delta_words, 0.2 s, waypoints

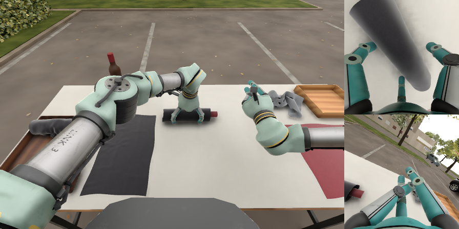R 286 367 507, 0 0 100, 100 1 0, 30, tips 0 34 129, 13 12 156, -15 8 156. L 66 534 529, -1 98 20, -2 -20 98, 117, tips 0 66 147, 58 -34 147, -58 -33 147. Base. Head 0 45. Camera 1396, 0 71 70, 100 0 0

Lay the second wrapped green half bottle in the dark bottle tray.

R right 0i501500500m500500500 L right 1 down 13 tipaway 0 close 7t500497500i496502500m504502500 B500500500 E500500
